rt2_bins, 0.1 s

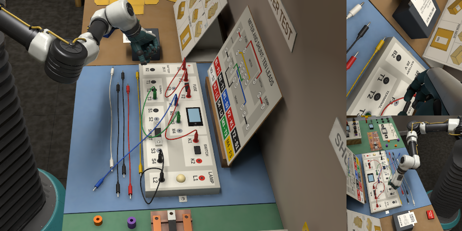R 368 -535 139, -20 -56 -80, 89 24 -40, 8, tips 18 30 106, 18 64 108, 6 44 75, -10 40 66, -21 39 60. Base. Camera -711 -1221 1131, 63 34 -69, 50 -87 3

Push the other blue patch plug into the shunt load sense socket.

0 125 134 129 137 138 135 233 128 128 128 128 128 128 128 128 128 128 128 128 128 128 128 128 128 128
